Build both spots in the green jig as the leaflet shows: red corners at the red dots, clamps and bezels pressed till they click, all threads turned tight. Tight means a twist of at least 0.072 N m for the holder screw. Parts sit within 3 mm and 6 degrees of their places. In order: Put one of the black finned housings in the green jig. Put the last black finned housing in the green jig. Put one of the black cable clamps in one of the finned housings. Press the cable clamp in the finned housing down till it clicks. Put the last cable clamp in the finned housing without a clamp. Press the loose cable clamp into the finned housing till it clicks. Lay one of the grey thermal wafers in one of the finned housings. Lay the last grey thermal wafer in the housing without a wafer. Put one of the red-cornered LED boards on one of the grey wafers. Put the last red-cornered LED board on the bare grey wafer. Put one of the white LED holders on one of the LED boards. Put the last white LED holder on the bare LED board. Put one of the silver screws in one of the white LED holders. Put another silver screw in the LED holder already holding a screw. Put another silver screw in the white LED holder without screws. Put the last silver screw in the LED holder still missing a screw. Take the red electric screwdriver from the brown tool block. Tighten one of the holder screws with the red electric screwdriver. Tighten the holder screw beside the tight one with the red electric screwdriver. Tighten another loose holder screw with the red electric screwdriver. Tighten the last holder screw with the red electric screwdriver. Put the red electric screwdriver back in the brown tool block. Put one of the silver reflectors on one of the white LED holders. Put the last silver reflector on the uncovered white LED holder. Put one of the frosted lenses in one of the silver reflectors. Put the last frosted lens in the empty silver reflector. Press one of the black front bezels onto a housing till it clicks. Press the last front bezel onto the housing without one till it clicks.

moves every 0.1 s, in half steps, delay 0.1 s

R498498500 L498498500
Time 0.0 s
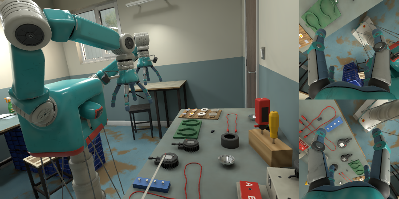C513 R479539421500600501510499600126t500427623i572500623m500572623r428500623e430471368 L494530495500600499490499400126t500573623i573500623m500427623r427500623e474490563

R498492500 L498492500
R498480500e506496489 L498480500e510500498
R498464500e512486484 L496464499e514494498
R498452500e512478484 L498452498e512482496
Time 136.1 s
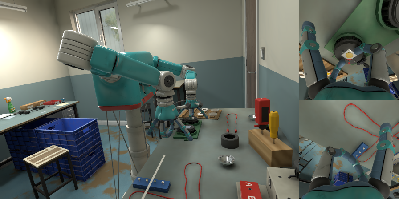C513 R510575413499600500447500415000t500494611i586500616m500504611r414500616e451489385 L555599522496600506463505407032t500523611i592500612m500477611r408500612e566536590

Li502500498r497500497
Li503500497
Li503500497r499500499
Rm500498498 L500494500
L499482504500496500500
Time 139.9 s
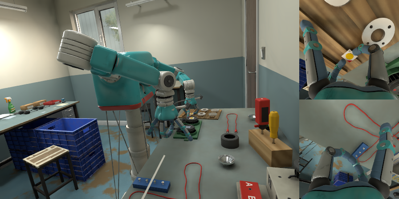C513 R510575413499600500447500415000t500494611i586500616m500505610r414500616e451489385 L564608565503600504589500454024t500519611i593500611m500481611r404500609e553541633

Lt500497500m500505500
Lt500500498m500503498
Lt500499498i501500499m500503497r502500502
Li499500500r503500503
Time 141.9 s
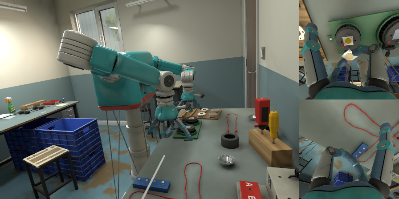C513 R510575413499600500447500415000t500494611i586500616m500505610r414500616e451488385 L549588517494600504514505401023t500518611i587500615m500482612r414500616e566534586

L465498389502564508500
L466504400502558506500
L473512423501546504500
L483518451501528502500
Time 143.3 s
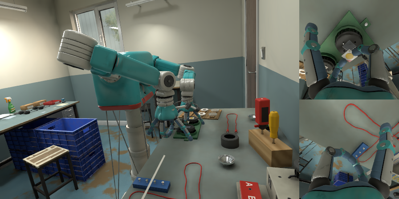C513 R510575413499600500447500415000t500494611i586500616m500505610r414500616e451488385 L542595491492599511465508407023t500518611i587500615m500482612r414500616e556533556

L501518498502500499500
L498516499
hold
hold
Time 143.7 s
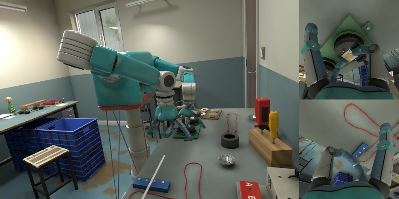C513 R510575413499600500447500415000t500494611i586500616m500505610r414500616e451488385 L542599491492599513465509407023t500518611i587500615m500482612r414500616e555535555

L501498498m500505497
L503498495
L503498495
hold
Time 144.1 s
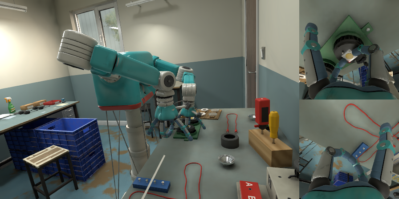C513 R510575413499600500447500415000t500494611i586500616m500505610r414500616e451488385 L542600490492599512465509407023t500518611i587500615m500482612r414500616e554535554

hold
Lt500499500m500504498
Lm500501499
Lt500501500m500499500
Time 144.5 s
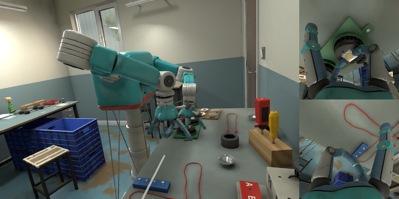C513 R510575413499600500447500415000t500494611i586500616m500505610r414500616e451488385 L542600490492599512465509407023t500518611i587500615m500482612r414500616e554535554

Lt500503500m500498500
Lt500504500m500496500
Lt500504500m500496500
Lt500504500
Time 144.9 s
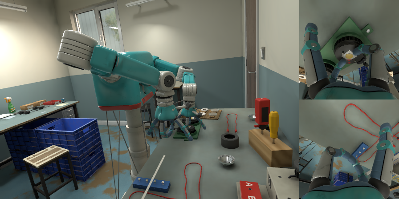C513 R510575413499600500447500415000t500494611i586500616m500505610r414500616e451488385 L543600490492599512465509407029t500521611i587500615m500479612r414500616e554535554

hold
hold
hold
hold
L498480501
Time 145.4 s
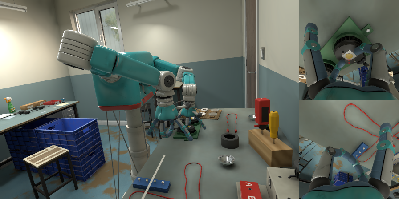C513 R510575413499600500447500415000t500494611i586500616m500505610r414500616e451488385 L543600490492599512465509407033t500523611i587500615m500477612r414500616e554535554

L498464501
L500458500i504500497r496500497
L500464500t500499500i506500495r493500495
L498478501i507500495r492500494
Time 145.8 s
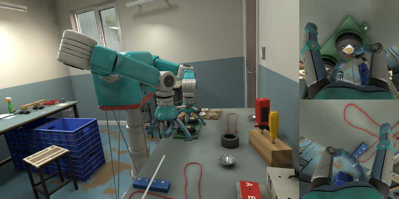C513 R510575413499600500447500415000t500494611i586500616m500505610r414500616e451488385 L542592490492599512465509407033t500524611i589500614m500477612r411500614e556531554

L498490501i505500496r494500495
Li504500497r496500497
hold
hold
Lt500506505i498500502m500494505r503500502
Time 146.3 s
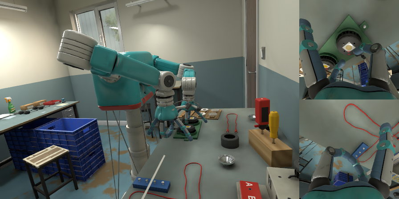C513 R510575413499600500447500415000t500494611i586500616m500505610r414500616e451488385 L542591490492599512465509407032t500523611i595500609m500477612r404500609e556531554

Lt500521513i490500508m500479512r510500508
Lt500536514i482500512m500466513r518500512
Lt500541507i480500512m500460507r520500511
Lt500532500i485500508m500467500r515500508
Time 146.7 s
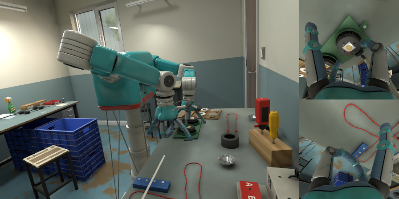C513 R510575413499600500447500415000t500494611i586500616m500505610r414500616e451488385 L542591490492599512465509407095t500556626i581500619m500447625r419500619e556531554

Lt500517497
Lm500491498
hold
L499498502t500496500i495500500m500504500r505500500
L503494511500498500500t500487500i487500500m500512500r513500500
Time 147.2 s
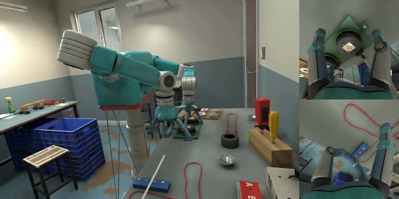C513 R510575413499600500447500415000t500494611i586500616m500505610r414500616e451488385 L542591490492599512465509407126t500572623i573500623m500428623r427500623e556531554

L511490524498494501500m500512500e514506527
L524486545498490499500t500490500i489500500m500511500r511500500e526508553
L533482567498486499500t500494500i489500500m500511500r511500500
L544480585497482497500t500495500i489500500m500511500r512500500
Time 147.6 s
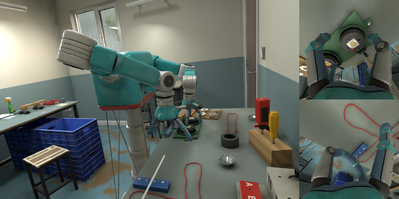C513 R510575413499600500447500415000t500494611i586500616m500505610r414500616e451489385 L546589497492599511470508405104t500559623i559500623m500441623r441500623e561531565

L551480600497480497500t500496500i489500500m500511500r511500500
L553484607497478497500t500495500i489500500m500511500r511500500
L553488607497478497500t500493500i490500500m500504500r505500500
L555490607497478497500t500492500i495500500m500505500r505500500
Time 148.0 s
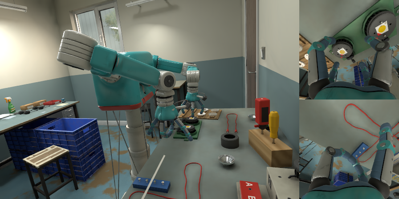C513 R510575413499600500447500415000t500494611i586500616m500505610r414500616e451489385 L556586515493600507483506402088t500554624i548500623m500453623r452500623e567530583

L555494607498478499500t500491500i496500500m500504500r504500500
L555500609499476496500t500502500m500503500r503500500
L555504609499476496500t500499499i493500499m500508499r508500499
L555508607499478496500t500499500i499500500m500501500r501500500
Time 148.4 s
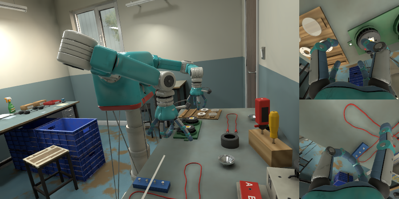C513 R510575413499600500447500415000t500494611i586500616m500505610r414500616e451489385 L568586538495600503501503400074t500545624i542500623m500457623r457500623e568527609

L554510605497478497500t500494499i495500499m500505499r505500499
L552518605496478495500t500497500i503500500m500498500r498500500
L552524604498478494500t500498500i499500500m500502500r502500500
L546532591499482496500t500498500i503500500m500497500r497500500
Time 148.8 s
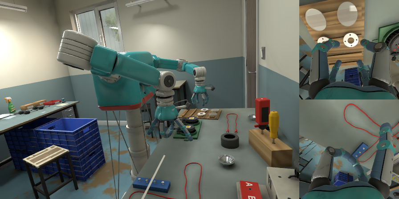C513 R510575413499600500447500415000t500494611i586500616m500505610r414500616e451489385 L582589564498600500520501402069t500543623i539500623m500461623r461500623e559524634

L538538572499484496500m500498500
L524536547499490498500r498500500
L511528524
L503514510502498499500
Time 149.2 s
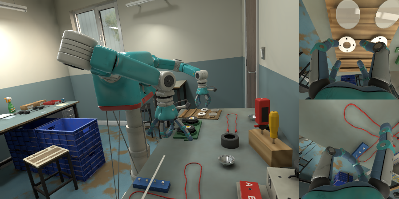C513 R510575413499600500447500415000t500494611i586500616m500505610r414500616e451489385 L589596577499600499529500404069t500541623i541500623m500459623r459500623e555525639

L499504502
L498498499499500498500
Rt500501499
L498498501500500500500
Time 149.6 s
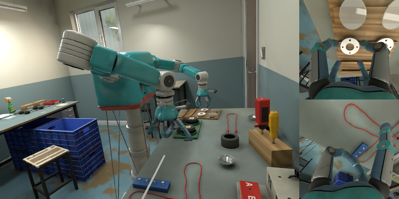C513 R510575413499600500447500415000t500494611i586500616m500505610r414500616e451489385 L589599578500600500529500404069t500541623i541500623m500459623r459500623e555525640

hold
hold
hold
L503510497
L507524494500498500500
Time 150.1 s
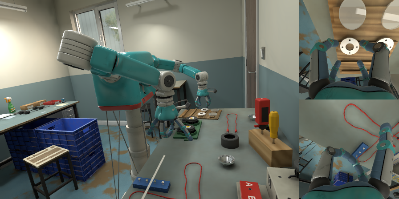C513 R510575413499600500447500415000t500494610i586500616m500505610r414500616e451489385 L589599579500600500530500404069t500541623i541500623m500459623r459500623e555525639

L505530494
L501526498
L500514500
hold
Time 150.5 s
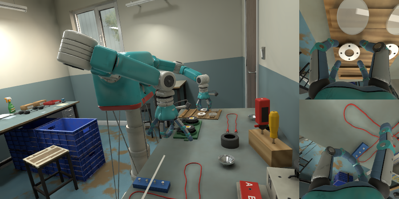C513 R510575413499600500447500415000t500494610i586500616m500505610r414500616e451489385 L590605578500600500530500405069t500541623i541500623m500459623r459500623e555529637

hold
L498498501t500496500i496500500m500504500r504500500
Lt500488500i488500500m500512500r512500500
Lt500488500
Lt500497499i494500499m500506499r506500499
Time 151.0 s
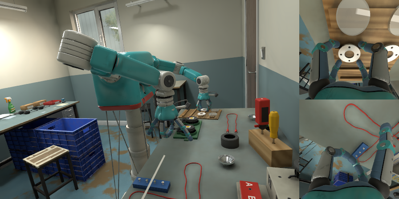C513 R510575413499600500447500415000t500494610i586500616m500505610r414500616e451489385 L590606578500600500530500405052t500532623i533500623m500467623r467500623e555529637

Lt500501500i500500501m500499500r500500501
Lt500496499i495500499m500505499r505500499
Lt500494499i493500498m500508498r507500498
Lt500494499
hold
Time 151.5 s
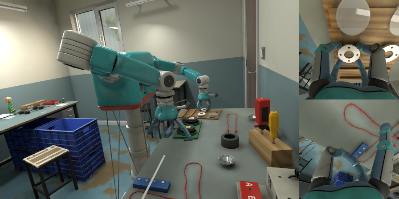C513 R510575413499600500447500415000t500494610i586500616m500505610r414500616e451489385 L590606578500600500530500405050t500532623i532500623m500468623r468500623e555529637

Lr506500499
Li494500499
L498494501
L496482495
Rt500502499 L490468486
L473458464500498500500
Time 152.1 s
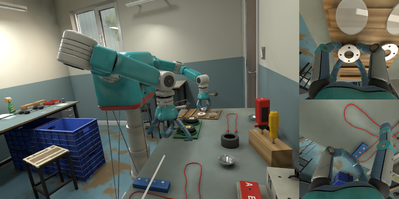C513 R510575413499600500447500415000t500494610i586500616m500505610r414500616e451489385 L589602576500600500530500405050t500531623i532500623m500468623r468500623e556528637

L453452441500496500500
L436452419500496500500
L429456409500494500500
L423462402500494500500
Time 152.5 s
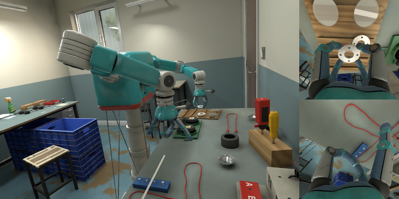C513 R510575413499600500447500415000t500494610i586500616m500505610r414500616e451489385 L579594563500600500533500406050t500531623i532500623m500468623r468500623e558528633

Rt500501499 L423466402500494500500
L420472401500494500500
L420476401501494502500
L426484405
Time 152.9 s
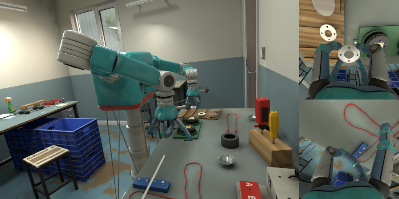C513 R510575413499600500447500415000t500494610i586500616m500505610r414500616e451489385 L562588541500600500537500407050t500531623i532500623m500468623r468500623e564532616

L436494417500496500500
L453506441
L471512467
L488510487498498501500
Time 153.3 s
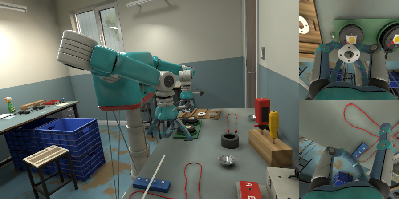C513 R510575412499600500447500415000t500494610i586500616m500505610r414500616e451489385 L550588526500600500539500408050t500531623i532500623m500468623r468500623e566536597

L495502497
L498498501
hold
hold
L510508497
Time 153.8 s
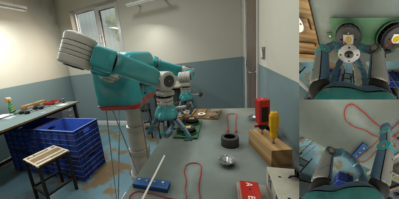C513 R510575413499600500447500415000t500494610i586500616m500505610r414500616e451489385 L549589524500600500540500408050t500531623i532500623m500468623r468500623e565537595

L521518492
L522520491
L521520494
L513516496499498498500
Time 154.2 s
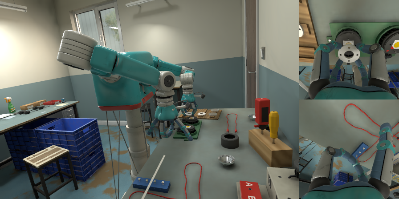C513 R510575413499600500447500415000t500494610i586500616m500505610r414500616e451489385 L553592523499600500540500408050t500531623i532500623m500468623r468500623e565538595

L504512499
L500512500
L498510501
L498504501
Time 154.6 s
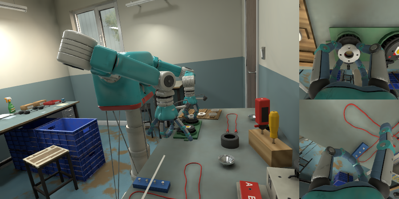C513 R510575413499600500447500415000t500494610i586500616m500505610r414500616e451489385 L555596523500600499541499409050t500531623i532500623m500468623r468500623e564540595

hold
hold
Lt500496499i495500499m500505499r505500499
Rt500502499 Lt500499500i498500500m500502500r502500500
Lt500501500i501500500m500499500r499500500
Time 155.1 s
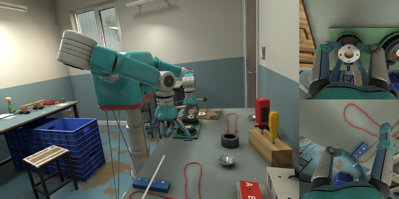C513 R510575413499600500447500415000t500494610i586500616m500505610r414500616e451489385 L555597523500600499541499409052t500532623i533500623m500467623r467500623e564540595

Lt500502500i502500500m500498500r498500500
L500498500t500503500i503500500m500497500r496500500
Lt500504500i504500500m500496500r496500500
Lt500505500i505500500m500496500r495500500
hold
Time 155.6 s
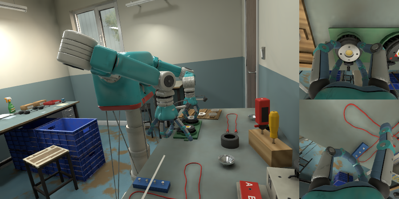C513 R510575413499600500447500415000t500494610i586500616m500505610r414500616e451489385 L555597523500600499541499409058t500535623i536500623m500464623r464500623e564540595

Rt500501499 Lm500498500
L498498501
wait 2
L499484502
L502468508500502500500t500503500i503500500m500497500r497500500
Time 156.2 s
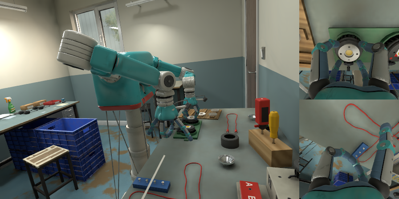C513 R510575413499600500447500415000t500494610i586500616m500505610r414500616e451489385 L555597523500600499541499409063t500538623i538500623m500462623r461500623e564540595

L516464525
L530468545500504500500
L545480568500508500500r499500500
L554494584502510499500
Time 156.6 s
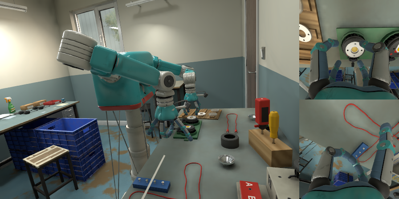C513 R510575413499600500447500415000t500494610i586500616m500505610r414500616e451489385 L558591528500600499539499408068t500541623i541500623m500460623r459500623e566536600

L559506593502508501500
L558514591501508502500
L553524580500508500500
L543528567500508500500
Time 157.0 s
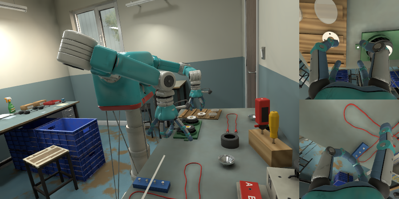C513 R510575413499600500447500415000t500494610i586500616m500505610r414500616e451489385 L571592547500600500533500406068t500541623i541500623m500459623r459500623e564531618

L528526546
L516522525500502500500
L507512510
L501504504
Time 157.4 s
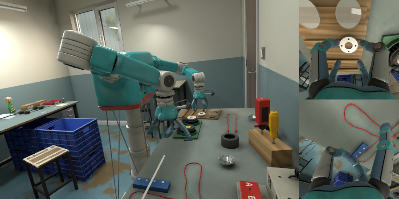C513 R510575413499600500447500415000t500494610i586500616m500505610r414500616e451489385 L578598557499600500530500404068t500541623i541500623m500459623r459500623e561531626

hold
hold
hold
L503512495
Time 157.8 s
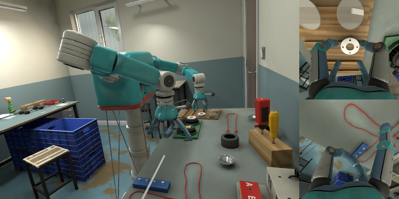C513 R510575413499600500447500415000t500494610i586500616m500505610r414500616e451489385 L578598558500600500529500404068t500541623i541500623m500459623r459500623e561531627

L504526493
L503532495499498498500
L501528498
L500516500
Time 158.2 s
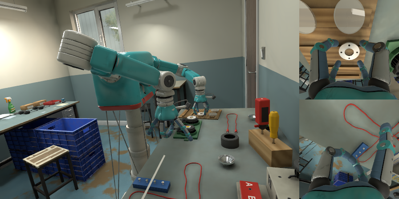C513 R510575413499600500447500415000t500494610i586500616m500505610r414500616e451489385 L579605557500600500530500405068t500541623i541500623m500459623r459500623e560535625

L498504501
Rm500497498
Lt500496500i496500500m500504500r504500500
Lt500488500i488500500m500512500r512500500
Rt500502499 Lt500488500r512500500
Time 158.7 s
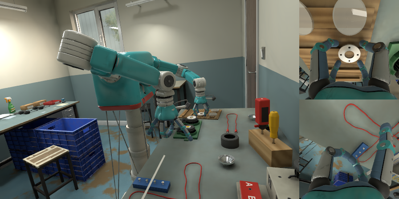C513 R510575413499600500447500415000t500494610i586500616m500505610r414500616e451489385 L579606557500600500530500405065t500539623i540500623m500461623r460500623e560535625

Lt500497499i495500499m500505499r505500499
Lt500499500i498500500m500499500r501500500
Lt500496499i495500499m500505499r505500499
Lt500493499i492500498m500508498r508500498
Lr508500498
Rt500501499 Lt500495499
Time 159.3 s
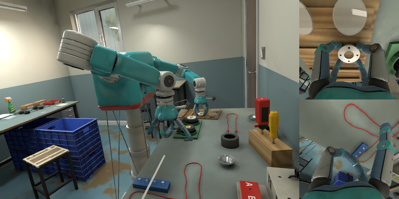C513 R510575413499600500447500415000t500494611i586500616m500505610r414500616e451489385 L579606557500600500530500405050t500531623i532500623m500467623r468500623e560535625

hold
Lm500507499
L498494501
L497480497
L493462490
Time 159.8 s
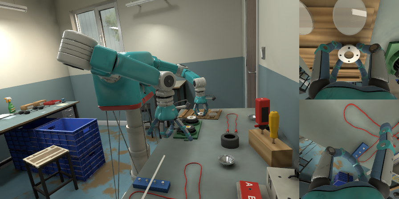C513 R510575413499600500447500415000t500494610i586500616m500505610r414500616e451489385 L579605557500600500530500405050t500531623i532500623m500467623r468500623e560535625

L478448467
L461440441500496500500
L444444419
L437452406502494499500
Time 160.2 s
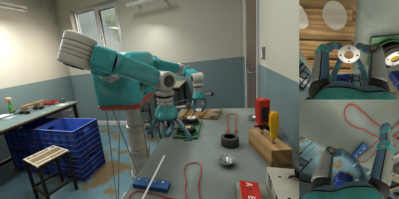C513 R510575413499600500447500415000t500494610i586500616m500505610r414500616e451489385 L571593545500600500532499405050t500531623i532500623m500467623r468500623e564532617

L434462399502494499500
L432468397500494500500
L432474397500494500500
L432478397500494500500
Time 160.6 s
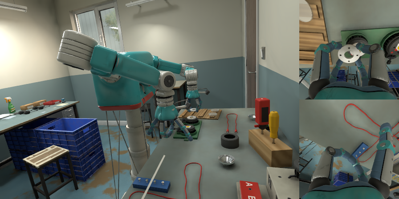C513 R510575413499600500447500415000t500494610i586500616m500505610r414500616e451489385 L559587525500600500536500407050t500531623i532500623m500467623r468500623e567534600

L429484396500494500500
L432492397498494501500
L436500404498496499500
L444508419499496498500
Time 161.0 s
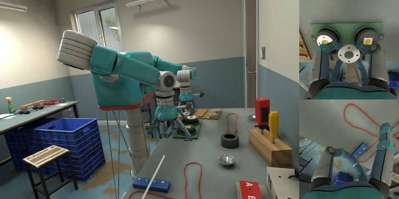C513 R510575413499600500447500415000t500494610i586500616m500505610r414500616e451489385 L543585500500600500540500408050t500531623i531500623m500467623r468500623e562535570

Rm500498499 L460516443500496500500
L478520469
L490512488
hold
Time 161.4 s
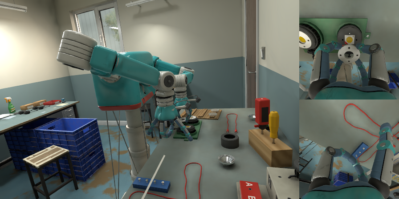C513 R510575413499600500447500415000t500494611i586500616m500505611r414500616e451489385 L537589492500600500542500409050t500531623i531500623m500467623r468500623e557537561

hold
hold
hold
L510508497
L521518492
